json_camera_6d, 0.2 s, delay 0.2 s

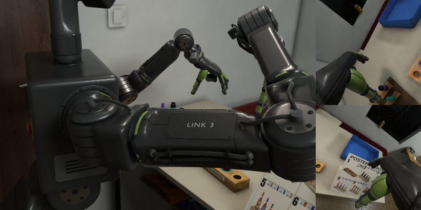R 286 8 786, -2 93 36, 93 -12 35, 96, tips 15 -12 123, 24 105 124, 6 106 125, -10 40 66, -21 39 59. L 190 -52 1248, -2 87 49, -99 4 -10, 96, tips 15 12 123, 23 -106 124, 6 -106 125, -10 -40 67, -21 -39 59. Base. Camera 1405, 2 -93 -36
{"right": {"position": [0.286, 0.008, 0.786], "rotation": [-0.368, -0.338, 0.866, 0.930, -0.116, 0.350], "gripper": 0.096, "thumb": [0.015, -0.012, 0.123], "index": [0.024, 0.105, 0.124], "middle": [0.006, 0.106, 0.125], "ring": [-0.010, 0.040, 0.066], "little": [-0.021, 0.039, 0.059]}, "left": {"position": [0.190, -0.052, 1.248], "rotation": [0.106, 0.492, -0.864, -0.994, 0.035, -0.102], "gripper": 0.096, "thumb": [0.015, 0.012, 0.123], "index": [0.023, -0.106, 0.124], "middle": [0.006, -0.106, 0.125], "ring": [-0.010, -0.040, 0.067], "little": [-0.021, -0.039, 0.059]}, "base": [0.000, 0.000, 0.000]}

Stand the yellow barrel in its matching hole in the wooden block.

{"right": {"position": [0.286, 0.008, 0.786], "rotation": [-0.368, -0.339, 0.866, 0.930, -0.115, 0.350], "gripper": 0.096, "thumb": [0.015, -0.012, 0.123], "index": [0.024, 0.105, 0.124], "middle": [0.005, 0.106, 0.125], "ring": [-0.010, 0.040, 0.066], "little": [-0.021, 0.039, 0.059]}, "left": {"position": [0.203, -0.042, 1.289], "rotation": [0.014, 0.505, -0.863, -0.998, -0.042, -0.041], "gripper": 0.096, "thumb": [0.015, 0.012, 0.123], "index": [0.023, -0.106, 0.124], "middle": [0.005, -0.106, 0.125], "ring": [-0.010, -0.040, 0.066], "little": [-0.021, -0.039, 0.059]}, "base": [0.000, 0.000, 0.000]}
